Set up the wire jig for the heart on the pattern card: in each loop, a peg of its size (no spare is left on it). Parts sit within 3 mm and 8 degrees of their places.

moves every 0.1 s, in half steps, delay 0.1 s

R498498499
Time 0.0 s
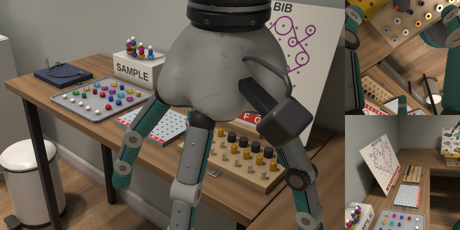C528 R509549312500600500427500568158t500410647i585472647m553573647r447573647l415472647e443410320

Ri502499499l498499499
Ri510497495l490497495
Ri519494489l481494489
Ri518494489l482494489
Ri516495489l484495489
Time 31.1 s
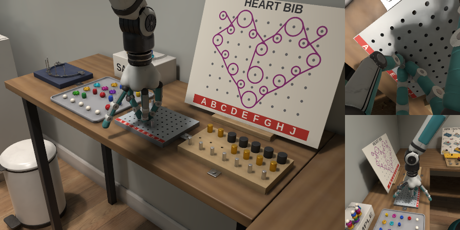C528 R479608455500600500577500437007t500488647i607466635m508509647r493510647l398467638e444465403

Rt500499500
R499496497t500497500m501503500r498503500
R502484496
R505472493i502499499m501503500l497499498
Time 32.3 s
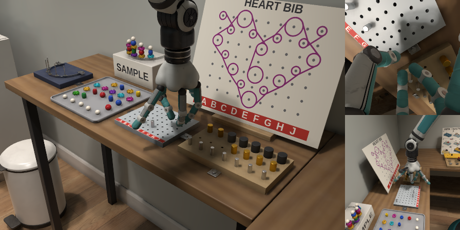C528 R504601438500600500574500433021t500481646i612464630m511515647r489515647l392465633e454462392

R583498440500506500500l496499496
R583498440
R583500440499504497500
R579500445499504497500
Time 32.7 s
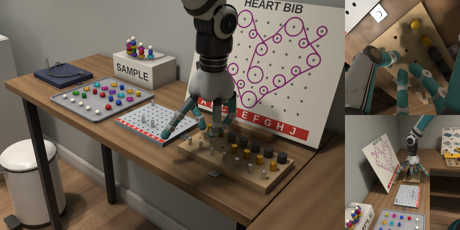C528 R523601425499600500572501431022t500481646i612464630m511515647r489515647l388464630e463465384

R557502460500504500500
R535506474
R515514487
R502522496
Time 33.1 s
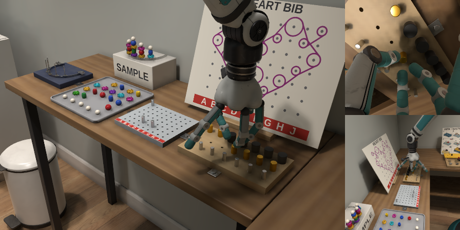C528 R535603417499600501570501429022t500481646i612464630m511515647r489516647l387464629e470470379

R498520499
R498516499
hold
R498500499
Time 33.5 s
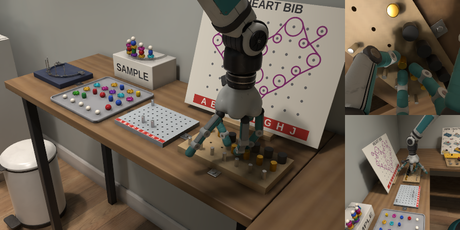C528 R534607417500600500570500429022t500481646i612464630m511515647r489516647l387464629e471473380

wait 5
R498498499
hold
hold
hold
Rt500503500m498497500r502497500
Rt500505500m497496500r503495500
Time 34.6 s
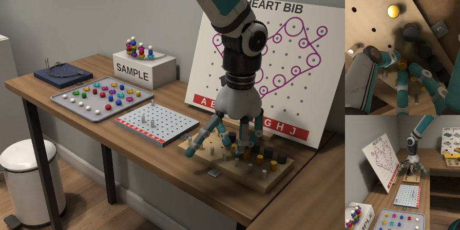C528 R534607417500600500570500429021t500481646i612464630m511515647r489515647l387464629e471473380

Rm497496500r503495500
Rt500505500m497495499r504495499
Rt500505500m497495499r504495499
Rt500501499m499499499r501499499
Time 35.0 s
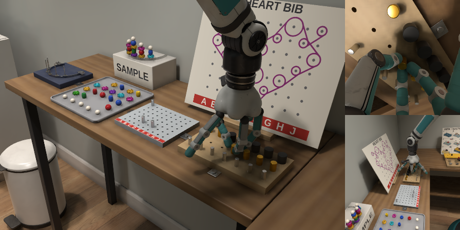C528 R534607417500600500570500429012t500486647i612464630m508511647r492511647l387464629e471473380

Rt500503498i498501502m498498498r502497498l503501503
Rt500503497i494502505l505501504
R498492499l506502505
R498478499i494502505l506502505
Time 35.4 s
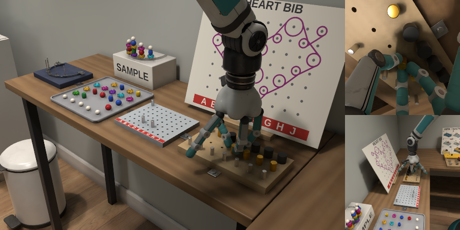C528 R534607417500600500570500429011t500486646i609465633m508510647r492510647l391464632e471473380

R490462509i495501504l505502504
R472452525i496501503l505501504
R453458543
R439474559
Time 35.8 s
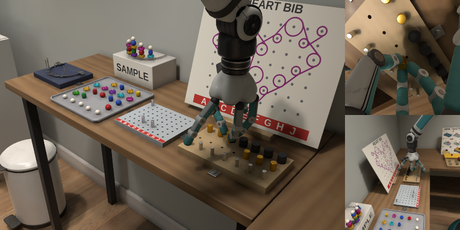C528 R530599421500600501570500429011t500486646i603466637m508510647r492510647l397466637e468468380

R432490566
R431496568
R431498568
R431498568
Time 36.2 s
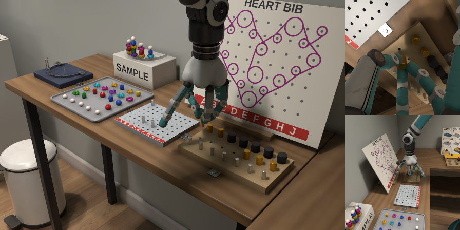C528 R516597436500600500570500429011t500486646i602467638m508510647r492510647l398466638e460464387

R432498566
R432498566
R432498566
R432498566
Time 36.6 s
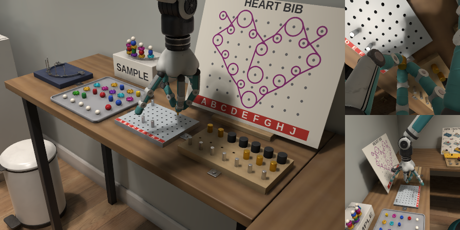C528 R500597451500600500570500429011t500486646i602467638m508510647r492510647l398466638e453463395

R432502566
R432508566
R435518563
R445526556
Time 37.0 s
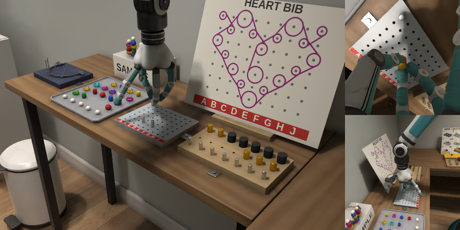C528 R485598467500600500570500429011t500486646i602467638m508510647r492510647l398466638e445466403

R459528539
R481520518
R497512503
hold
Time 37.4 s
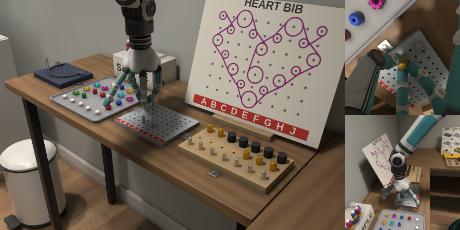C528 R478604474500600500570500429011t500486646i602467638m508510647r492510647l398466638e441471409

hold
R499496497
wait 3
R502498496
hold
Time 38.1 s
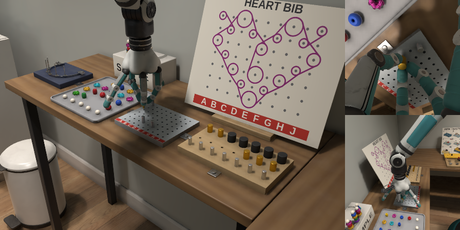C528 R478605474500600500570500429011t500486646i602467638m508510647r492510647l398466638e441472409

hold
hold
R500498496
R501498494
hold
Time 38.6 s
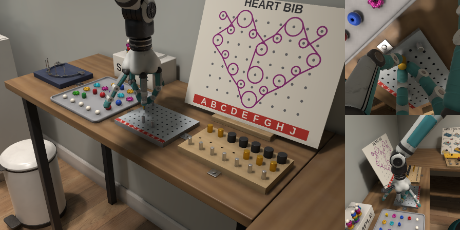C528 R478605474500600500570500429011t500486646i602467638m508510647r492510647l398466638e441472409

R502498496
R501500498
R501502498
R499504497t500502499i499500501r502496498l501501500
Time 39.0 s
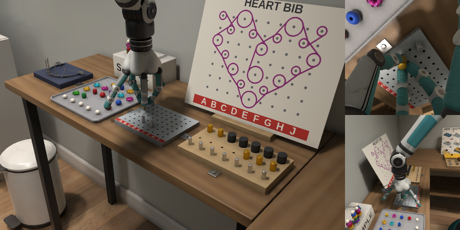C528 R478605474500600500570500429011t500486646i602467638m508510647r492510647l398466638e442472409

R499506497
R499504497
R501500498
hold
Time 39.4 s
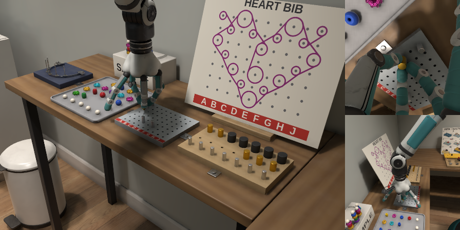C528 R478606474500600500570500429010t500486646i602467638m508510646r492510647l399467638e442473409

Rt500503499i501500499m498499499r502497498
hold
R499500497
R499504497i499500500
R501506498t500502499i499500500m499499500r501499499
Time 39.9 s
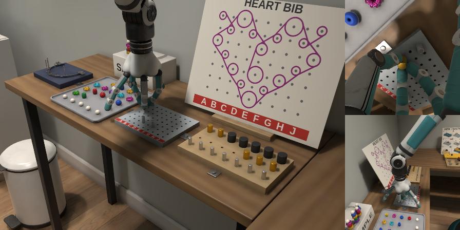C528 R478607474500600500570500429010t500486647i602467638m508511646r492510647l399467638e442473409

R501504498t500499500m500499500r500499500
R500502496i501500500m501500500r500501500
Rt500499500m501501500r500501500
Rt500499500r499501500
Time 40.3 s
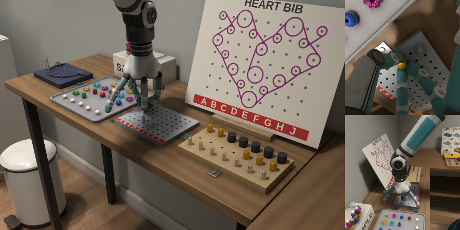C528 R478608474500600500570500429012t500485647i602467638m508511647r492510647l399467638e442474410

Rt500499500m501502500r499501500
R501492498t500497500m502503500r498502500
R501480498t500498500i503499497r498503500l496499498
R508468486i507498495l493498495
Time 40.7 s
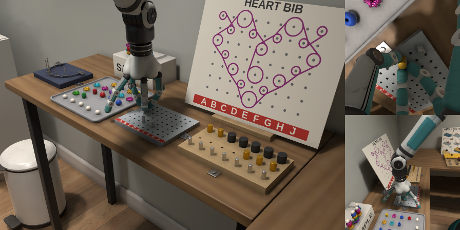C528 R478608474500600500570500429016t500483647i602467638m510512647r491512647l399467638e442474410

R521464463i508497493l492497494
R537472442t500502500i507498494m499499500r501500500l493498494
R549486423i503499497m499499500l495498496
R556496413i502499498l497499497
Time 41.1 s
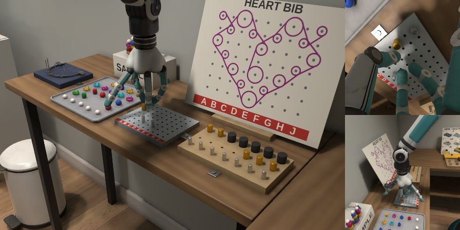C528 R483601467500600501570500429019t500482647i608465633m511514647r490514647l391465632e444467405

R556498411i502499498
R556498411i504499496l499500499
R556498411i504499496
R558498412
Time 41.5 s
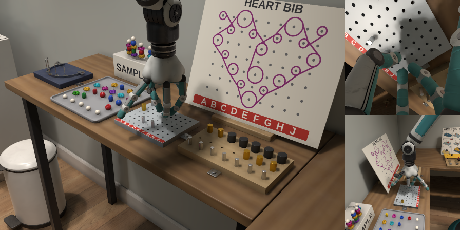C528 R495601448500600501570501429017t500484647i609465633m510513647r491513647l388464630e451462396

R556498413
R546500426
R531504448
R517512472
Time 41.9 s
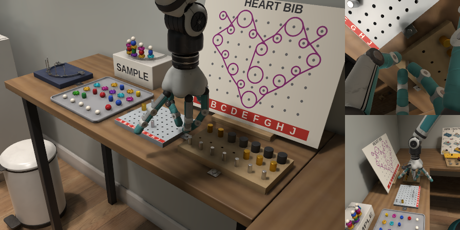C528 R507601430500600501570501429017t500484647i609465633m510513647r491513647l387464629e457460387

R505520489
R501522498
R498518499
R498510499
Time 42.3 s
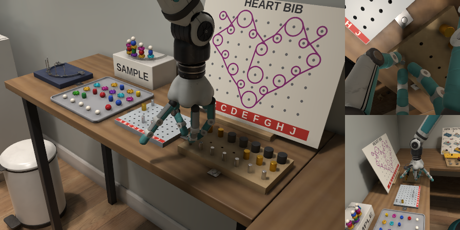C528 R509605426500600500570500429017t500484647i609465633m510513647r491513647l387464629e460463386

R501504498
hold
R499498497
hold
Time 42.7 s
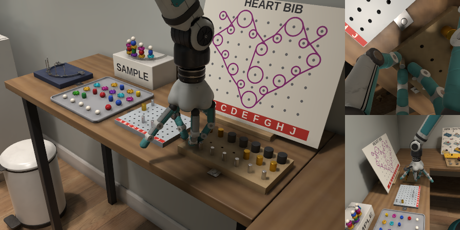C528 R509607426500600500570500429017t500484647i609465633m510513647r491513647l387464629e461464387

hold
R498498499
Rt500504500m497497500r502496500
R498498499t500506500m497496500r503495500
Rt500506500m496495500r503495500
Rt500506499m496495499r504495499
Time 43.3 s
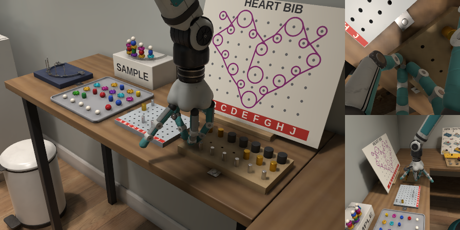C528 R509607426500600500570500429011t500487647i609465633m508511647r492511647l387464629e460464387

Rt500503499m496495499r504494500
Rt500503498m498497498r503497498l501500501
Rt500504497i501500499m498497497r503497496l505501504
Rt500505497i499500500l506502505
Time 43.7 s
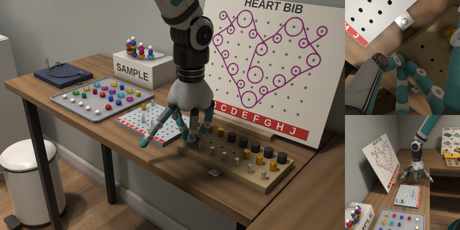C528 R509607426500600500570500429005t500489647i609465633m507509648r493508648l388464629e460463387

R499492497t500504498i499500501l506502505
R499478497r502497498l504501504
R493462510l504501503
R483452530i501500499l505501503
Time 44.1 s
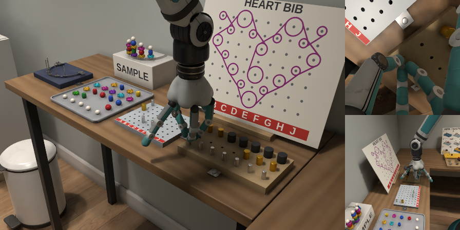C528 R509604426500600500570500429006t500490647i606465635m507509647r493509647l393465635e460462386

R472460549l502501501
R464476567l502501501
R460488576i498501501
R459494578i497501502
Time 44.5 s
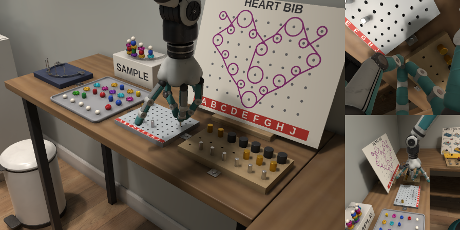C528 R502597439500600500570500429006t500490647i607465635m507509647r493509647l398467637e454459389

R459498578500500500500i496501503
R459498578
R457502577
R460510576
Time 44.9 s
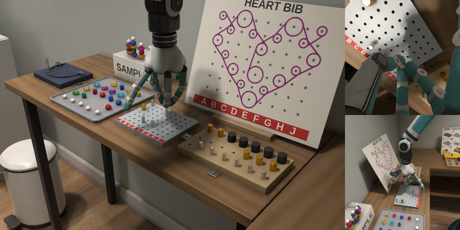C528 R493597457500600500570500429006t500490647i603467638m507509647r493509647l399467638e449463398

R462518573
R465526565
R475528546
R489522519
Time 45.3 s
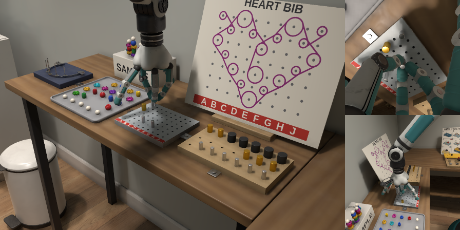C528 R485602473500600499570499429006t500490647i602467638m507509647r493509647l399467638e445471407

R498512504
hold
hold
R499498497
hold
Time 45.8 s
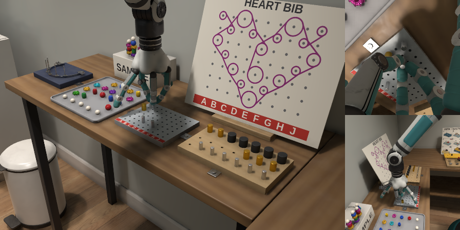C528 R485605474500600500570500429006t500490647i602467638m507509647r493509647l399467638e444474409

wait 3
R499500497
R499502497
R499504497
R501506498
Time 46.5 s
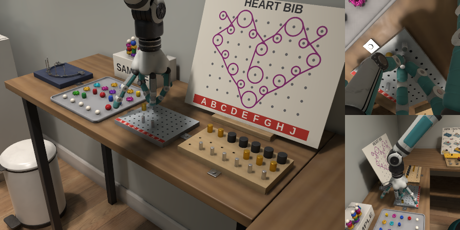C528 R484605474500600500570500429006t500490647i602467638m507509647r493509647l399467638e444475409

R501506498
hold
hold
Rt500505498i499500500m497498499
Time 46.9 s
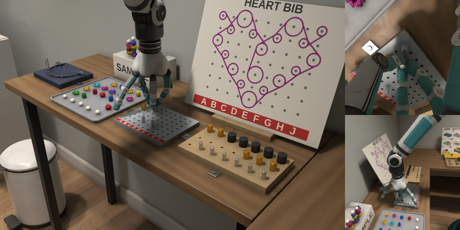C528 R484607475500600500570500429006t500490647i602467638m507509647r493509647l399467638e445476409

hold
hold
R499502497
R499506497t500503498r502498499
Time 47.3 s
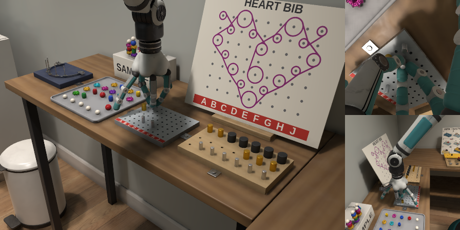C528 R484607475500600500570500429006t500490647i601467638m507510648r493509647l399467638e445476409

R501506498t500501499m499499499r501499499
R501504498t500499500m501500500r500500499
Rm501501500r500501500
Rt500499500r499501500
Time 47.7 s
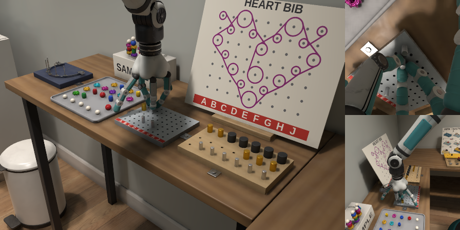C528 R484608475500600500570500429008t500489647i601467638m507510648r493510647l399467638e445477410

Rt500499500m501501500r499501500
Rt500497500m502503500r498503500
R502486496t500496500r498503500l499500500
R503472493i506498496r499502500l494498496
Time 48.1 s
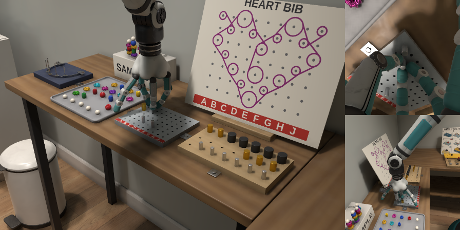C528 R484608475500600500570500429012t500487647i601467638m509512648r491512647l399467638e445477410

R519464476i508498494m500501500l492497494
R537466455i508498494m500500499l492497494
R555478435t500496500i506498495m502502499r498503500l494498495
R568492421i504499496
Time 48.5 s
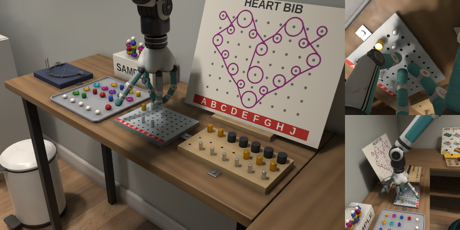C528 R490601468500600500570500429015t500485647i609465632m509513647r490513647l390464632e446471406

R574498417i503499498
R574498417l499500499
R573498414i502502499
R575498415
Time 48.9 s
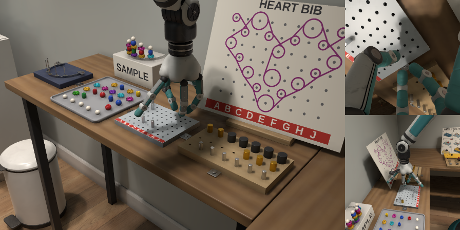C528 R506601450500600500571500430022t500481647i612461629m511515647r489515647l388464630e454468397

R575498415i501503500
R575498415i501503500
R575498415
R572498416i500500501
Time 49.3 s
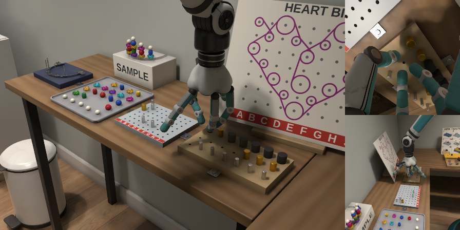C528 R523601431500600500571500429022t500481647i613464629m511515647r488516647l387464629e463468388

R571498418
R567498422
R549502443
R529506465
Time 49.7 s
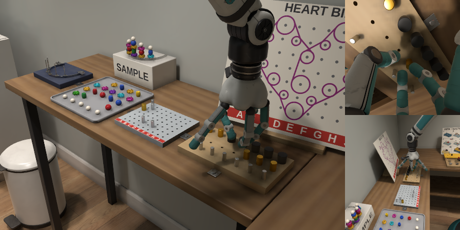C528 R538601414500600500570501429022t500481647i612464630m511515647r488516647l387464629e471470378

R512516483i501499499
R502522495
R498522499
R497516501
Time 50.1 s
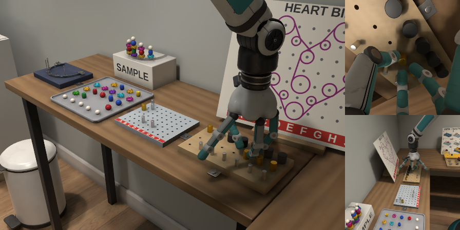C528 R541605411500600500570500429022t500481647i613464629m511515647r488516647l387464629e473473376

hold
R498500499
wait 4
R497498501
hold
